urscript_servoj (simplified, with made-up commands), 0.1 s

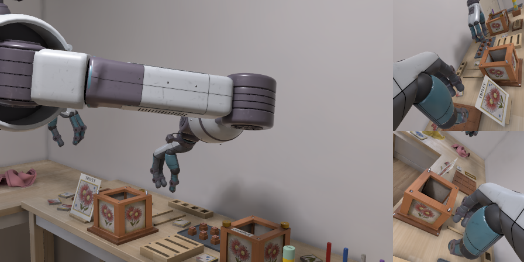R joints 92 34 -102 103 99 -40 -31, 579 63 179, 2 2 -100, -1 100 2, 38, tips 21 28 153, 34 86 155, 9 87 155. L joints 133 111 -129 121 104 -51 -40, 435 474 271, 13 -12 -98, -71 68 -17, 36, tips 22 -30 153, 34 -86 155, 9 -86 154. Torso joints 561. Base. Camera -369 -1225 652, 63 76 -18, 77 -64 2
right: servoj([1.5977, 0.5889, -1.7840, 1.7898, 1.7197, -0.7010, -0.5328])
right: rq_move(173)
right: set_thumb([0.021, 0.028, 0.153])
right: set_index([0.034, 0.086, 0.155])
right: set_middle([0.009, 0.087, 0.155])
left: servoj([2.3249, 1.9418, -2.2504, 2.1166, 1.8194, -0.8954, -0.6908])
left: rq_move(178)
left: set_thumb([0.022, -0.030, 0.153])
left: set_index([0.034, -0.086, 0.155])
left: set_middle([0.009, -0.086, 0.154])
set_torso([0.561])
set_base([0.000, 0.000, 0.0000])

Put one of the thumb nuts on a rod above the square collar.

right: servoj([1.5886, 0.6059, -1.7627, 1.7462, 1.7573, -0.7320, -0.5941])
right: rq_move(185)
right: set_thumb([0.022, 0.035, 0.152])
right: set_index([0.033, 0.083, 0.154])
right: set_middle([0.009, 0.083, 0.154])
left: servoj([2.3248, 1.9409, -2.2510, 2.1158, 1.8195, -0.8953, -0.6908])
left: rq_move(177)
